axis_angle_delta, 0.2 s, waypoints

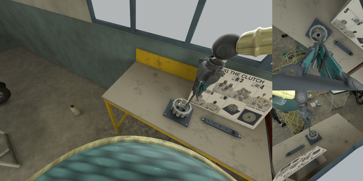R 538 -231 281, -2 4 -100, -4 -100 -4, 8. Base. Camera 125 13 728, 63 10 -77, 16 -99 0

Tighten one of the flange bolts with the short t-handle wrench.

position: 0.0 0.2 -0.4; rotation: -0.99 0.11 -0.07 1.1; gripper: 0.0
base: 0.0 0.0 0.0
